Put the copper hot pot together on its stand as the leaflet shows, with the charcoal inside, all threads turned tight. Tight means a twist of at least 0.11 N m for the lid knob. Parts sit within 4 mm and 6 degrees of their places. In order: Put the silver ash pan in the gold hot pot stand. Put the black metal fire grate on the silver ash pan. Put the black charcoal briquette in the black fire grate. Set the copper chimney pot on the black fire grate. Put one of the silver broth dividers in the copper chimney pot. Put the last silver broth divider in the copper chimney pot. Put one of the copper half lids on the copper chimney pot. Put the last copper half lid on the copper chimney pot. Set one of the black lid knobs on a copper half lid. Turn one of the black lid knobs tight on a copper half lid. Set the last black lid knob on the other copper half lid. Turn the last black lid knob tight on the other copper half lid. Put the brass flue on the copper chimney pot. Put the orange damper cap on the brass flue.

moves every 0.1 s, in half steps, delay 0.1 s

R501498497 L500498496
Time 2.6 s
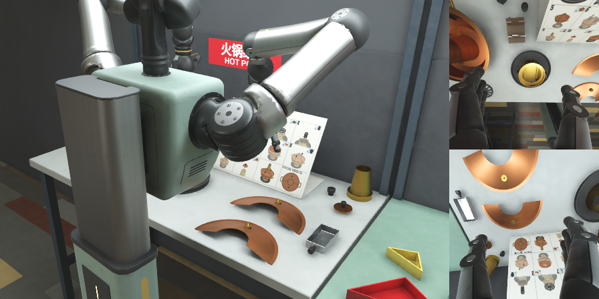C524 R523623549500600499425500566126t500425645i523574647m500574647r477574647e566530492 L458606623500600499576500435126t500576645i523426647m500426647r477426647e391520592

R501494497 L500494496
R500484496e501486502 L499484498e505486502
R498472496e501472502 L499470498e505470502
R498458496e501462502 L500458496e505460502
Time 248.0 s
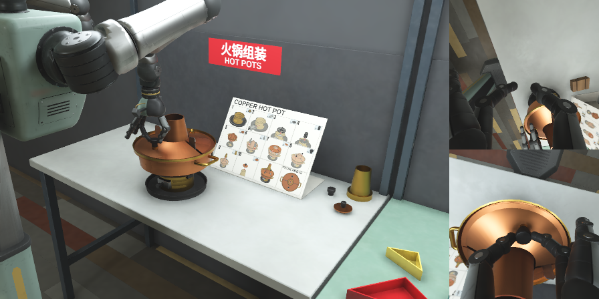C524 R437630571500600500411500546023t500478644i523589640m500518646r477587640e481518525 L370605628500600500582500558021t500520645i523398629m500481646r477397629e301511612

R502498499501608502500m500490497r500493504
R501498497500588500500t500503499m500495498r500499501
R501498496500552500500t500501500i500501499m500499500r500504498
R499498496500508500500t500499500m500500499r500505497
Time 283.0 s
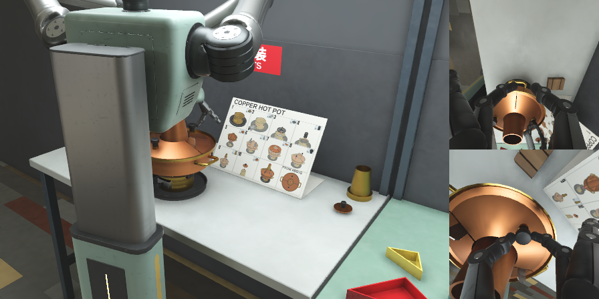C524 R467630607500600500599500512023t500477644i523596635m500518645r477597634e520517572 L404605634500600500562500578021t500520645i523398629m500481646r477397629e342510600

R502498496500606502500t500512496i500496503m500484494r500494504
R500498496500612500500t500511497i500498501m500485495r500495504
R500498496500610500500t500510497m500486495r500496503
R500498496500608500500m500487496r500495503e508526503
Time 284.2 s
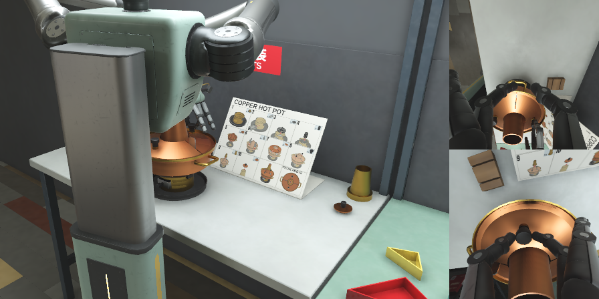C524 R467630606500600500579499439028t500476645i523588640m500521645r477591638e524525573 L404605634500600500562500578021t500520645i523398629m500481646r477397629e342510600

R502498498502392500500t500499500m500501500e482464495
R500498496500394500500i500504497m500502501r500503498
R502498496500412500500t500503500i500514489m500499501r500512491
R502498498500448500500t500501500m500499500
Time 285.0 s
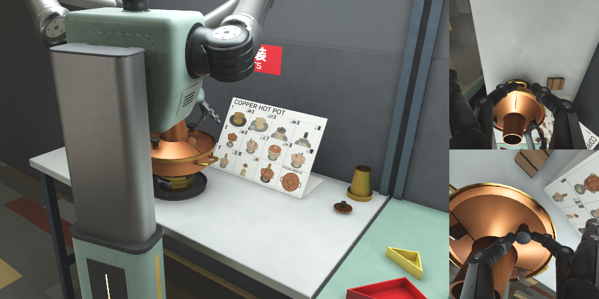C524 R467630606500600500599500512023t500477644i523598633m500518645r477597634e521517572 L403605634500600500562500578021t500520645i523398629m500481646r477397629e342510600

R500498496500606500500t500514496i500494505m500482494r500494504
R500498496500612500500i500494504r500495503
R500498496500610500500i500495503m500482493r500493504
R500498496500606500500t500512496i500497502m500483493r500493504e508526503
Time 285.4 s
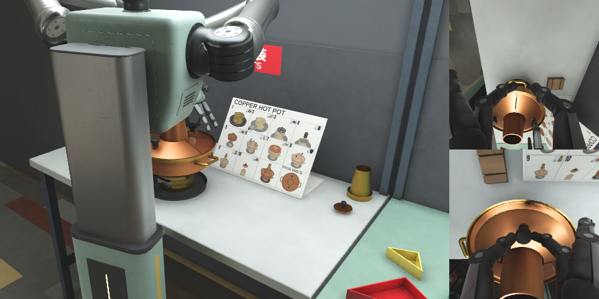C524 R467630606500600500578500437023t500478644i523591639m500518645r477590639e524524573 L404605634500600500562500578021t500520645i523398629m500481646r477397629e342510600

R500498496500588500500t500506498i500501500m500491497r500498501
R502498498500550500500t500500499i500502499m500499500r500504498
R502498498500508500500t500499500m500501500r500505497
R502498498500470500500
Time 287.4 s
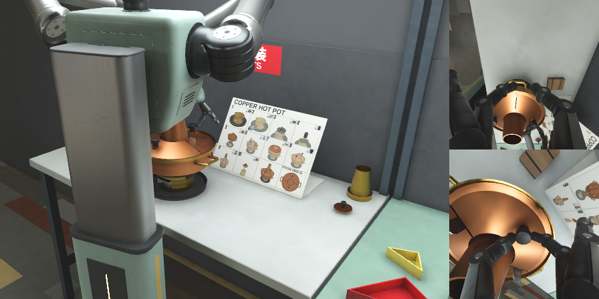C524 R467630607500600500597500524023t500478644i523590639m500518646r477591639e521517572 L404605634500600500563500578021t500520645i523398629m500481646r477397629e342510600

R500498494500592500500i500496503m500488496r500497502
R500498496500606500500t500508498i500495503m500489497r500496502
R502498496500612500500t500507498i500497502m500490497
R502496496500610502500i500500499
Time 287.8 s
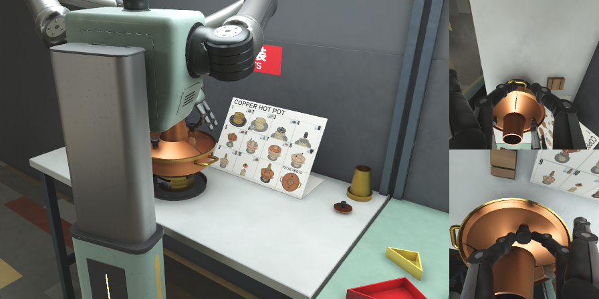C524 R467630606501600500589500455024t500477645i523586642m500519646r477586642e523522573 L404605634500600500562500578021t500520645i523398629m500481646r477397629e342510600

R500496496500606502500t500506498i500500499m500491497r500497502
R500498496500588500500t500503499i500499500m500496499r500499501
R500498496500554500500t500501500i500500501m500499500r500501500e500510502
R500498496500510500500t500499500i500499501m500501500
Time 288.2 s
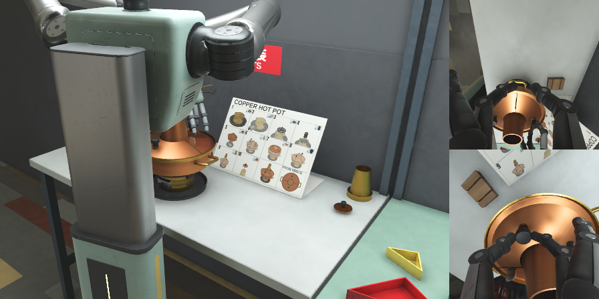C524 R467630606500600500538500408024t500477645i523585642m500519646r477584643e526528573 L404605634500600500563500578021t500520645i523398629m500481646r477397629e342510600

R502498496500468500500i500500501
R502498498500434500500t500499500m500501500r500500499
R502498498500406500500t500499500m500501500r500501499
R502498498502392500500t500497500m500503500r500500499
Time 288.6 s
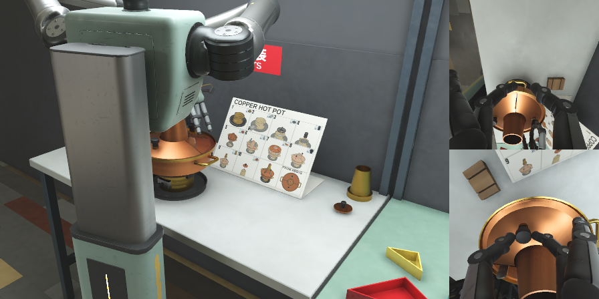C524 R467630606500600500565500424027t500475645i523586642m500520646r477584643e525526573 L404605634500600500562500578021t500520645i523398629m500481646r477397629e342510600

R502498498502390500500t500498500
R502498498500392500500t500499500i500505497m500503500r500505497e480464495
R502498498500392500500i500507495r500511493
R502498498500414500500t500504500i500516487m500497500r500517488
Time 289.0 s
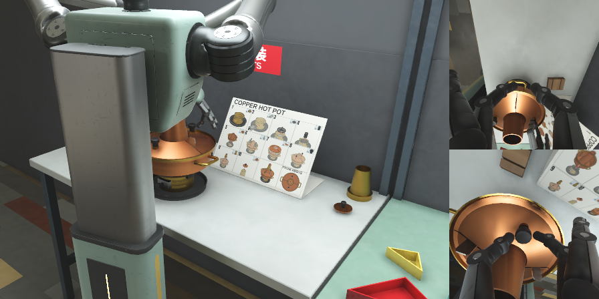C524 R467630607500600500600500498032t500474645i523588641m500523646r477587640e522519572 L404605634500600500562500578021t500520645i523398629m500481646r477397629e342510600

R500498496500450500500t500503499
R502498498500490500500t500507498i500509492m500489497r500504497
R502500498500530500500t500502500i500508493m500499500r500503497
R502500496500566500500t500503499i500506495m500496499r500501499
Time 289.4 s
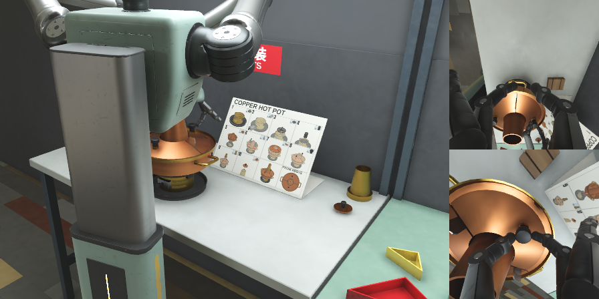C524 R467630607500600500597500525025t500477644i523596635m500519646r477601631e520516572 L403605634500600500562500578021t500520645i523398629m500481646r477397629e342510600

R502498496500592500500t500508498i500502498m500489497r500499501
R502498496500608500500t500512496i500497502m500482493r500494505
R502498496502610500500i500493505m500484494
R500498498502610500500t500511497i500494505m500485495r500494505
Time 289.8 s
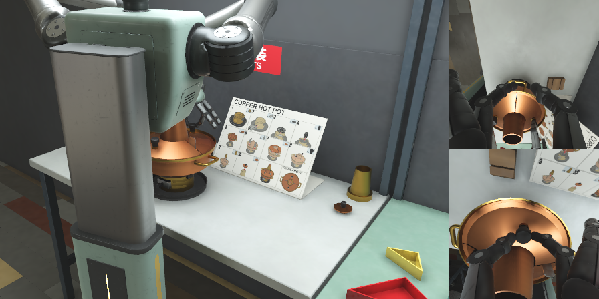C524 R467630606501600500589500455023t500478644i523597634m500518646r477598633e523522572 L404605634500600500563500578021t500520645i523398629m500481646r477397629e342510600

R500498496500608502500t500509498i500493505m500487496r500494505
R500498496500588502500t500504499i500498501m500493498r500498502
R500498498500554500500t500500499i500503497m500499500r500502498
R500500498500510500500t500499500m500500499r500504497e492500503
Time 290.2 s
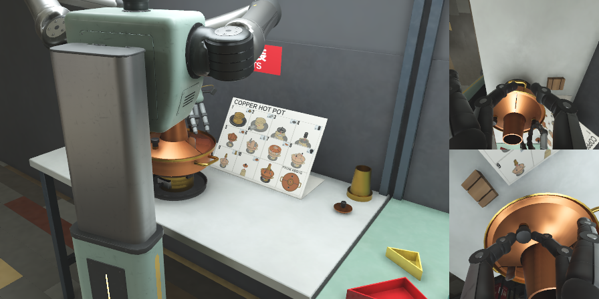C524 R467630606500600500538500408024t500478645i523591638m500519646r477593637e526528573 L404605634500600500562500578021t500520645i523398629m500481646r477397629e342510600

R502500498500468500500m500500499e490488501
R502498498500434500500t500499500m500500499r500504497
R502498498500408500500t500498500m500501500
R502498498502394500500t500497500m500502500
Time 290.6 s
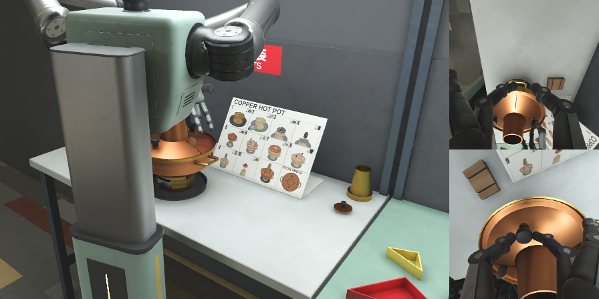C524 R467630606500600500565500424027t500476645i523596634m500521646r477597634e525526573 L403605634500600500562500578021t500520645i523398629m500481646r477397629e342510600

R502498498502390500500t500498500
R502498498500392500500t500499500e480468497
R502500496500390500500i500503498m500502500r500502498
R502498498500414500500t500503500i500507495m500498501r500505495
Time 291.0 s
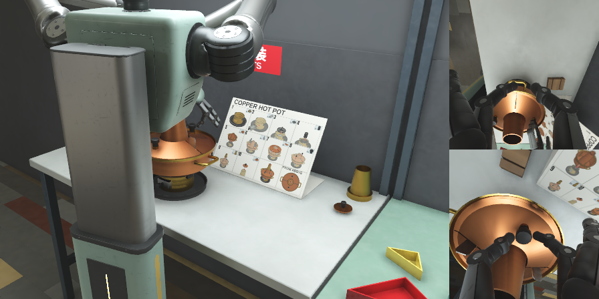C524 R467630607500600500600500498031t500474645i523596634m500523646r477597634e522520572 L404605634500600500562500578021t500520645i523398629m500481646r477397629e342510600

R500498498500450500500t500501500m500498500
R502498498502492500500t500506499i500501500m500491498r500504497
R502498496500532500500t500502500i500501499m500499500r500505495
R502498496500566500500t500502499m500497499r500504496
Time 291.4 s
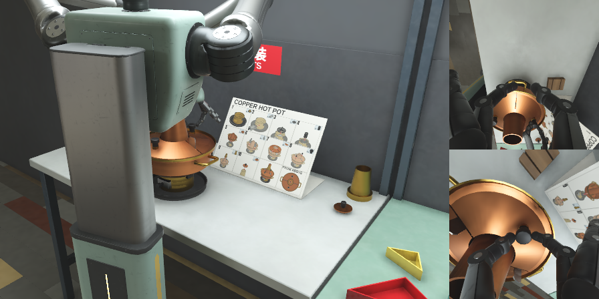C524 R467630607500600500597500524025t500477645i523601630m500520646r477599633e520516572 L403605634500600500562500578021t500520645i523398629m500481646r477397629e342510600

R502498496500592500500t500507498i500498502m500489497r500499500
R502498496500606502500t500513496i500494505m500481493r500494505
R500500496500608502500
R500500496500612500500i500494505r500494505e510526503
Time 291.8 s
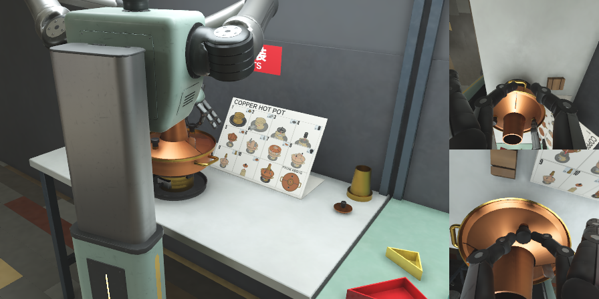C524 R467630606500600500589500455023t500478644i523598633m500518645r477598633e524522572 L404605634500600500563500578021t500520645i523398629m500481646r477397629e342510600

R500498496500608500500t500510497i500494505m500485495r500493505
R500498496500586500500t500505499i500498502m500492498r500498501
R500498498500552500500t500500499i500502498m500499500r500503498
R500500498500510500500t500499500i500504497m500500499
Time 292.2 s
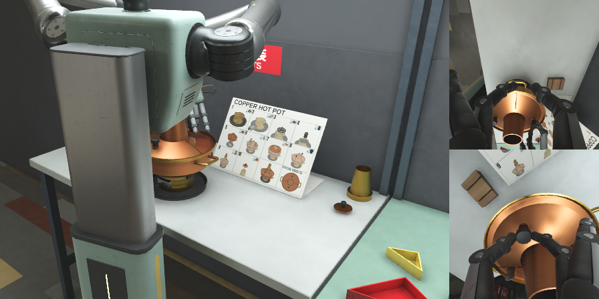C524 R467630606500600500539500408023t500478644i523594637m500519646r477592637e526528573 L403605634500600500563500578021t500520645i523398629m500481646r477397629e342510600

R502500498500470500500m500500499
R502498498500434500500t500499500i500504497m500500499r500501499
R502498498500406500500t500499500m500501500
R502500498502394500500t500497500m500502500
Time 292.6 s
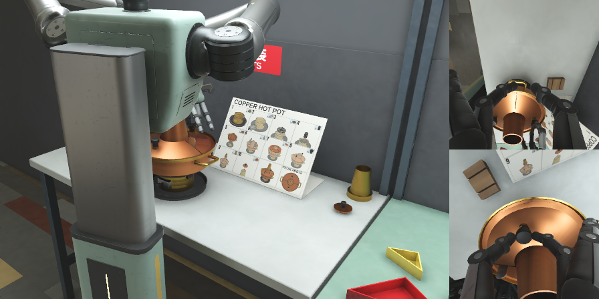C524 R467630606500600500565500424027t500476644i523597634m500521645r477596635e525527573 L404605634500600500562500578021t500520645i523398629m500481646r477397629e342510600

R502498498502390500500t500498500
R502498498500390500500t500499500m500502500r500501499e478466497
R500498498500392500500i500502498m500502501r500503497
R500498498500412500500t500503500i500505495m500498501r500506495
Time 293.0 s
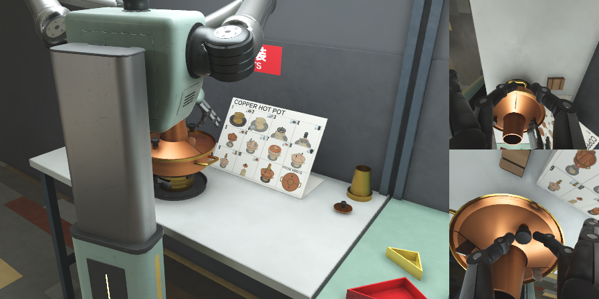C524 R467630607500600500600500497030t500474645i523598634m500523646r477597634e522520572 L404605634500600500562500578021t500520645i523398629m500481646r477397629e342510600

R502498496500446500500t500501500i500505496m500499500
R502498496502476500500t500506499i500503497m500491498r500501500
R502498498t500502500i500504496m500498500r500501499
R502498498500500500500t500502500i500502498m500497500
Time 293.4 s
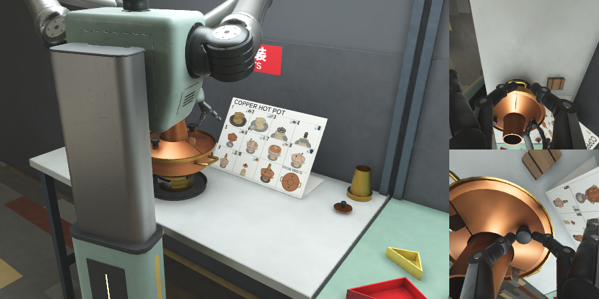C524 R467630606500600501594499533025t500477644i523600631m500520646r477602630e520516572 L403605634500600500562500578021t500520645i523398629m500481646r477397629e342510600

Rt500507498i500497502m500490497r500498502
Rt500513496i500494505m500482493r500496503
R502500498500514500500t500511496i500494505m500484494r500494504
R502502498500540502500t500511497i500494505m500485495r500493505
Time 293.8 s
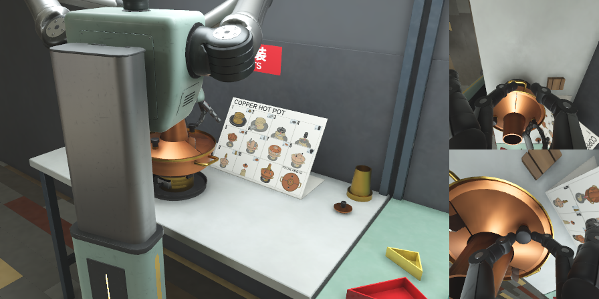C524 R467630607500600500595499531023t500478644i523598633m500518646r477597634e520516572 L404605634500600500563500578021t500520645i523398629m500481646r477397629e342510600

R504502498500568502500t500509498i500493505m500487496r500493505
R504500496500594500500t500508498i500493504m500488496r500493504
R502500496498608500500i500493504m500489497r500493504
R502502496498610500500t500507498i500493504m500491497r500493504
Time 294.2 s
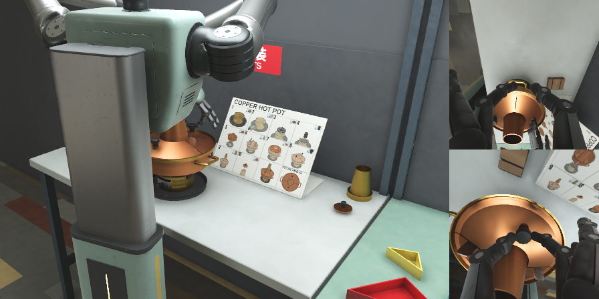C524 R467630606500600500596500474023t500478645i523589639m500518646r477588640e523520572 L404605634500600500562500578021t500520645i523398629m500481646r477397629e342510600

R500502496500608500500t500506498i500493504m500492497r500493504
R500500496500606500500i500493504m500493498r500493503e506528504
R500500496500586500500t500503499i500499501m500496499r500499501
R500502496500552500500t500499500i500504498m500499500r500504498
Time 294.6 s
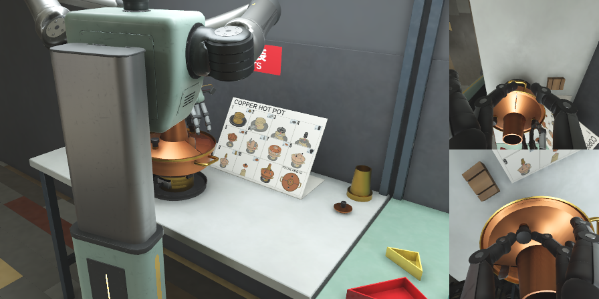C524 R467630606500600500548500412024t500478645i523582643m500519646r477580644e526527573 L404605634500600500562500578021t500520645i523398629m500481646r477397629e342510600

R502500498500510500500i500505497m500499500
R502500498500470500500t500499500m500501500r500503498
R502500498500434500500t500499500
R502500498500408500500t500498500m500501500
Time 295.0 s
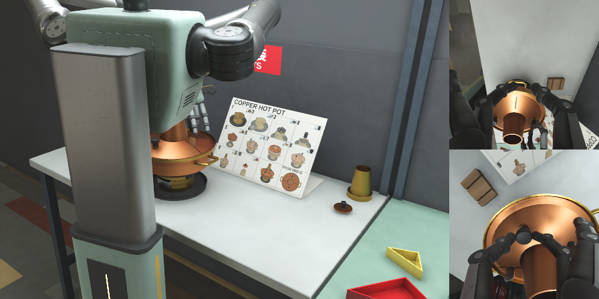C524 R467630606500600500551500414027t500476645i523586641m500521646r477585642e526528573 L404605634500600500562500578021t500520645i523398629m500481646r477397629e342510600

R502500498502394500500t500497500m500502500
R502498498502390500500e482466497
R502498498500390500500t500499500i500504498m500502500r500504498
R500498496500392500500i500509494m500502500r500510493
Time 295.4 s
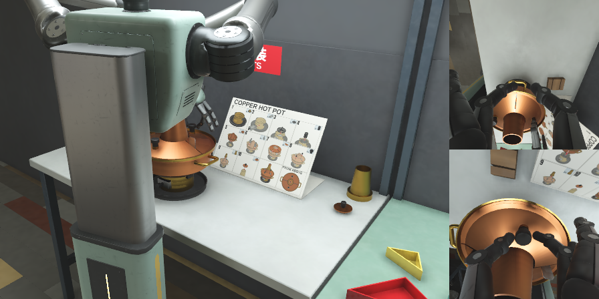C524 R468630607500600500597500477031t500474645i523587640m500522646r477585641e523522572 L404605634500600500562500578021t500520645i523398629m500481646r477397629e342510600

R500498498500414500500t500503500i500515489m500497500r500517488
R502498498500448500500t500501500i500512491m500498500
R502498498500490502500t500506499i500505497m500491498r500505496
R502498496500530502500t500499500i500503498m500499500r500502498
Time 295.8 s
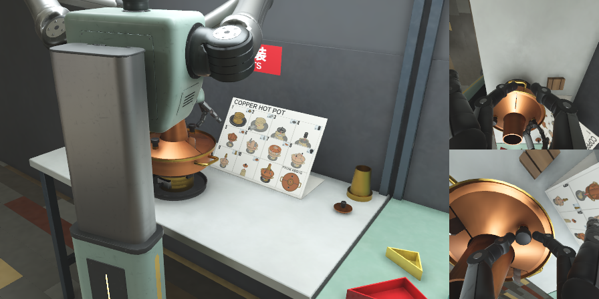C524 R467630607500600500596500529028t500475645i523601630m500521646r477601630e520517572 L403605634500600500563500578021t500520645i523398629m500481646r477397629e342510600

R502498496500566500500t500503499i500500499m500496499r500500499
R502498496500594500500t500509497i500498502m500488496r500496503
R500498496500606500500t500515495i500494505m500480492r500494505
R500500496500610500500i500494505r500494505e508530505
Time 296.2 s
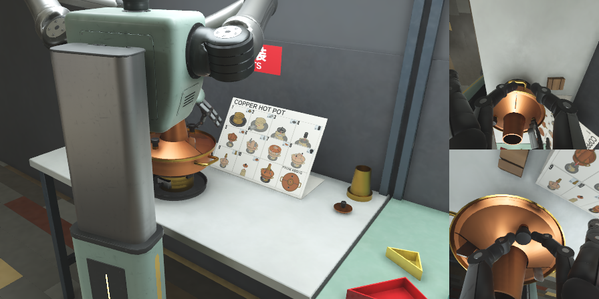C524 R468630606500600500596500474024t500477644i523601631m500518646r477599632e523521572 L404605634500600500563500578021t500520645i523398629m500481646r477397629e342510600

R500498496500608500500t500513496i500494505r500494505
R500498496500608500500t500511497i500494505m500483494r500493505
R500498496500588500500t500506498i500498501m500491497r500498501
R500498496500552500500t500500499i500502498m500499500r500503497
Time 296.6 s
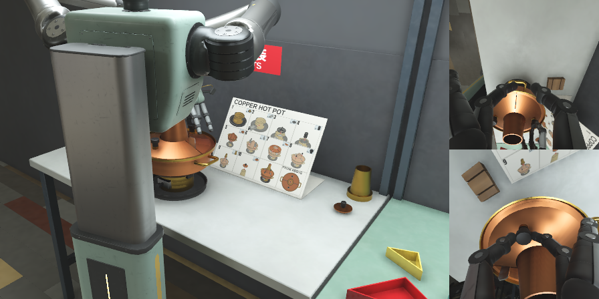C524 R467630606500600500548500412023t500478644i523593637m500518646r477591638e526528573 L404605634500600500563500578021t500520645i523398629m500481646r477397629e342510600

R500498496500510500500t500499500m500501500
R500500498500468500500
R502500498500432500500t500499500r500502499
R502498498500408500500t500499500m500501500e486472499
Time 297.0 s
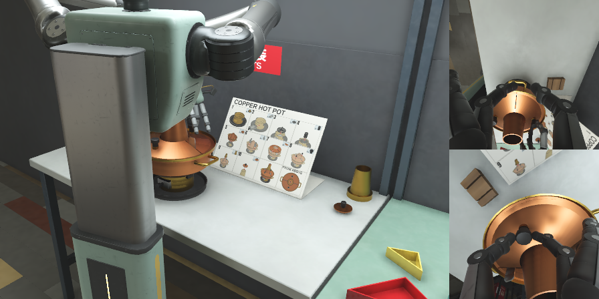C524 R467630606500600500551500414027t500476644i523596634m500521646r477595634e526529573 L404605634500600500562500578021t500520645i523398629m500481646r477397629e342510600

R502498498502394500500t500498500
R502498498502390500500
R502498498500390500500
R502498498500392500500i500502499m500502500r500501499
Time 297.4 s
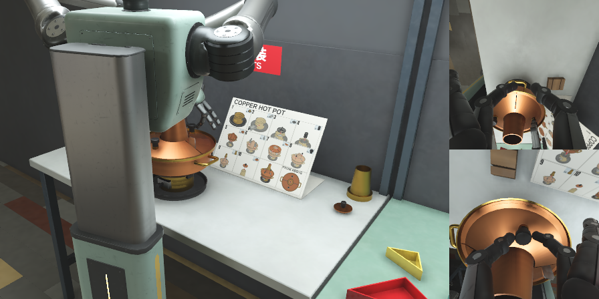C524 R467630607500600500597500476029t500475644i523596634m500521646r477596634e523522573 L404605634500600500562500578021t500520645i523398629m500481646r477397629e342510600

R502498498500412500500t500502501i500506495m500499501r500506495
R502498496500450500500t500503501
R502498496500490502500t500501500m500497499
R502500496500530502500t500505498i500500499m500491496r500499501
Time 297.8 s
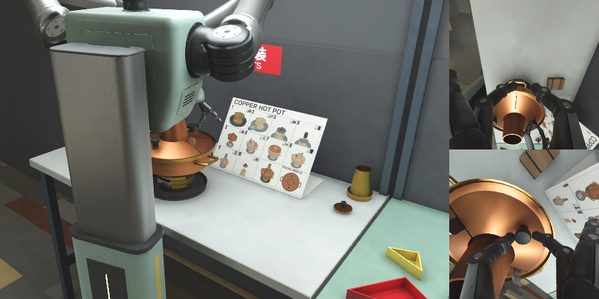C524 R467630607500600500596500529028t500475645i523600632m500521647r477601630e520518572 L403605634500600500562500578021t500520645i523398629m500481646r477397629e342510600

R502500496500566500500t500510497i500497502m500484494r500494505e504518504
R502498498500594500500t500509497i500495504m500487495
R502498498500608500500t500511496i500495504m500484494r500494505
R500498496500610500500i500497502r500494505
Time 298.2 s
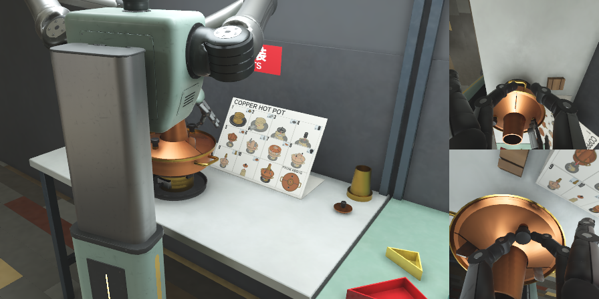C524 R468630606500600500597500475023t500477644i523593637m500518645r477597634e523521572 L404605634500600500563500578021t500520645i523398629m500481646r477397629e342510600

R500498496500612500500t500512496i500498502m500484494r500493505
R500498496500608500500i500498501r500493504
R500498496500586500500t500506499i500499500m500492498r500499501e506516502
R502498496500550500500t500499500i500501499m500499500r500505497
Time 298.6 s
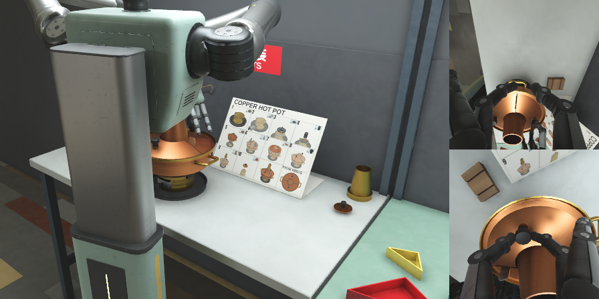C524 R467630606500600500548500412023t500477644i523589640m500518645r477588640e526528573 L404605634500600500562500578021t500520645i523398629m500481646r477397629e342510600

R502498498500510500500m500501500
R502498498500470500500
R502498498500434500500t500499500r500501499
R502498498500406500500m500500499
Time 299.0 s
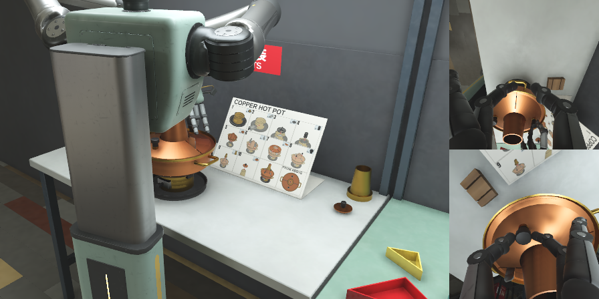C524 R467630606500600500550500414027t500476644i523587641m500520646r477594636e526528573 L404605634500600500562500578021t500520645i523398629m500481646r477397629e342510600

R502498498502394500500t500498500
R502498498502390500500t500499500m500501500r500503498
R500498498500390500500
R500498498500392500500i500505497
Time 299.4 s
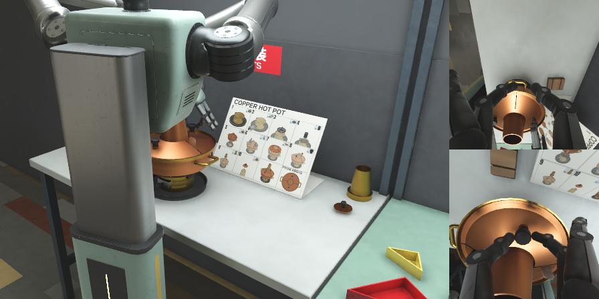C524 R468630606500600500597500477029t500474644i523587641m500520645r477593638e524523572 L404605634500600500563500578021t500520645i523398629m500481646r477397629e342510600

R502500498500414500500t500502500i500516488m500500501r500509492
R502500496500448500500t500501500m500501501
R502498498502476500500t500505499i500510492m500493499r500505495e492490499
Rt500511497i500500499m500484495r500501499
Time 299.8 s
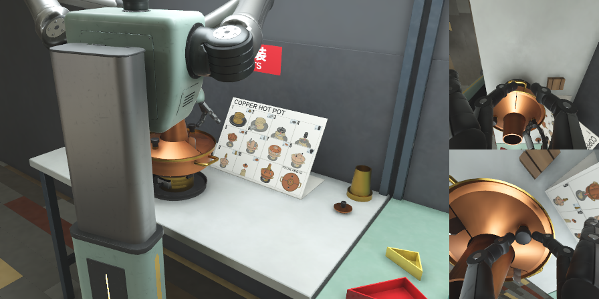C524 R467630607500600500595500531028t500475644i523600632m500521646r477598634e521518572 L403605634500600500562500578021t500520645i523398629m500481646r477397629e342510600

Rt500515496i500494505m500479492r500497502
Ri500494505m500482493r500496503
Ri500494505r500496503
R502498496500514502500t500511497i500494505m500485495r500498501
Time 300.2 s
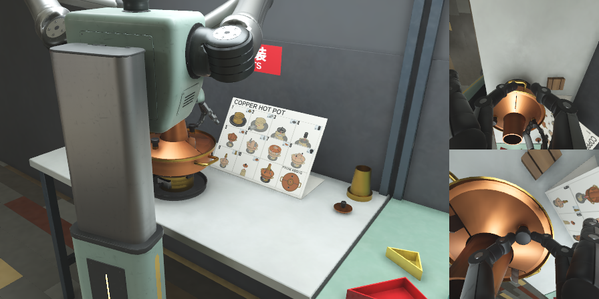C524 R467630607500600500595499532023t500477644i523596635m500518646r477591639e520517572 L404605634500600500562500578021t500520645i523398629m500481646r477397629e342510600

R502496496498540502500t500509497i500494504m500487495r500499500
R502496496498568500500m500489496
R502498496500592500500t500507498m500490497
R500496496500606500500t500506498m500491497
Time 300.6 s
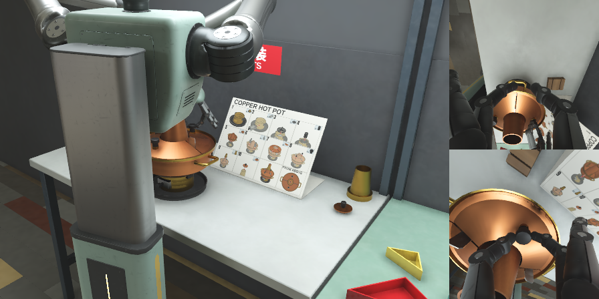C524 R468630606500600500600500494023t500477645i523586642m500518646r477585643e522520572 L404605634500600500563500578021t500520645i523398629m500481646r477397629e342510600

R500496496500610500500m500492497r500504497
R500498496500610500500e510526503
R500498496500610500500t500505499m500492498
R500498496498586500500t500503499i500502499m500496499r500503498
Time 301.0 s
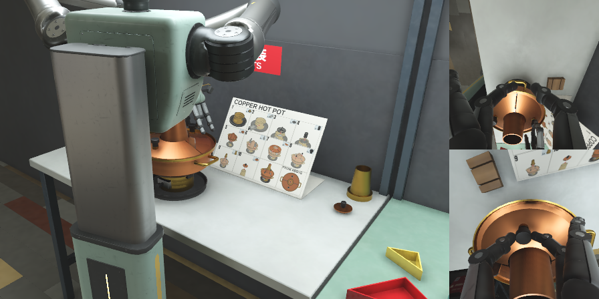C524 R468630606500600500563500422024t500477645i523585643m500519646r477584643e525526573 L404605634500600500563500578021t500520645i523398629m500481646r477397629e342510600

R500498496500552502500t500500499i500501500m500499500r500501500
R500498496500508500500t500499500m500501500
R502498496500468500500
R502498498502434500500t500499500i500499500m500501500
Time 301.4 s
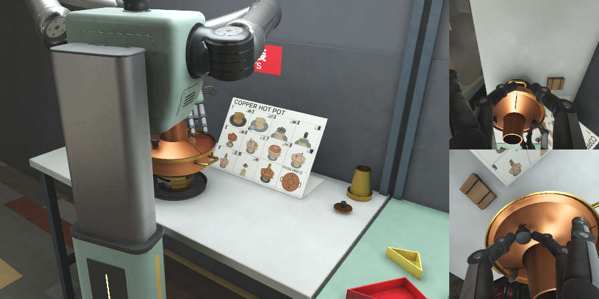C524 R467630606500600499540500408027t500476645i523585643m500520646r477584643e527529573 L404605634500600500562500578021t500520645i523398629m500481646r477397629e342510600

R502498498502406500500t500499500i500501500m500502500
R502498498500394500500t500497500i500504498m500504500r500503498
R502498498500390500500t500498500m500503500e482466497
R502498498502390500500i500506496r500508495
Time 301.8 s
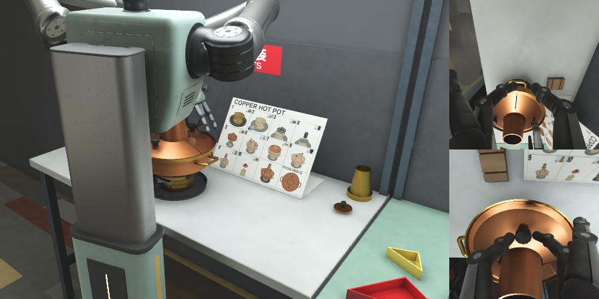C524 R467630606500600499590500457031t500474645i523588641m500523646r477586642e525525573 L404605634500600500562500578021t500520645i523398629m500481646r477397629e342510600

R502498498502392502500i500509493m500502500r500511492
R502498498500410502500t500503500i500514489m500497500r500515488
R502498498500446500500t500505500i500512490m500496500r500511491
R500498498500492500500
